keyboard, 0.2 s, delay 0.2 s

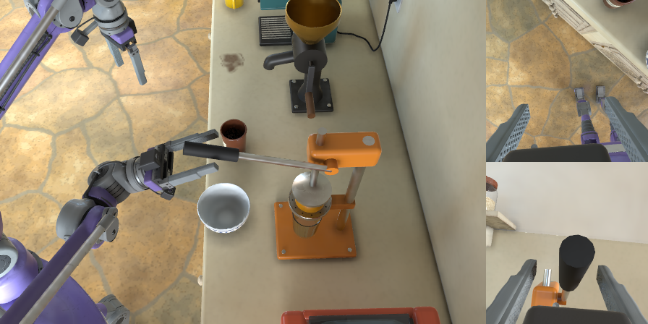R -87 687 467, 91 -41 3, 3 -1 -100, 64. L -304 778 771, 0 100 0, 72 0 -70, 80. Camera 1148, -3 84 54, 100 4 0

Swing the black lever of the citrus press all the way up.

R> d3 r1
